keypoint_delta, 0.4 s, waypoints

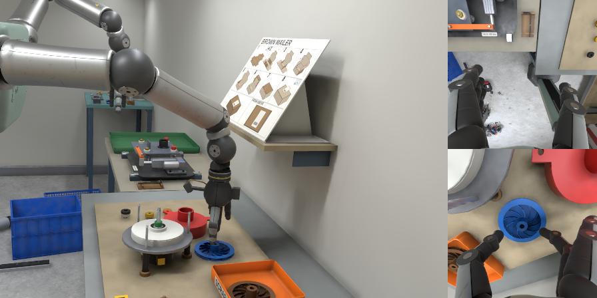R 16 500 1108, 0 100 0, 13 0 99, 62, tips 0 -42 145, 23 100 132, 0 37 147, -23 98 133. L -376 260 1629, 0 100 0, 24 0 -97, 126, tips 0 76 145, 23 -74 147, 0 -74 147, -23 -74 147. Base. Camera 572, 2 23 97, 100 -8 0

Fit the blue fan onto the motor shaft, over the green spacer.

R501508500501501509499501490t500505500i500503497m500494500r500504496 L500500500499500500499500500 B500500500
